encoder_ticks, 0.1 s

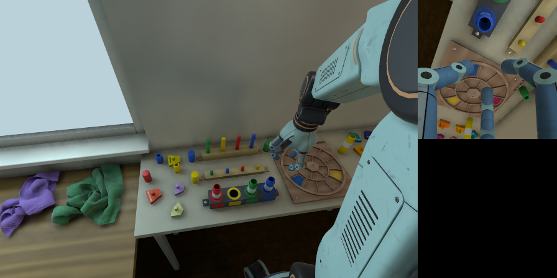R joints 39 1 126 10 45 -26, 263 -217 154, 1 1 -100, 94 -33 1, 41, tips 0 -29 147, 25 14 147, -25 14 147. Torso joints 234. Base. Camera 45 173 661, 59 -32 -74, -47 -88 0
2497,2061,3483,2157,2563,1747,41,0,-29,147,25,14,147,-25,14,147,234,0,0,2048

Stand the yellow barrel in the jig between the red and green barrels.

2568,2112,3413,2159,2588,1679,42,0,-29,147,25,14,147,-25,14,147,234,0,0,2048
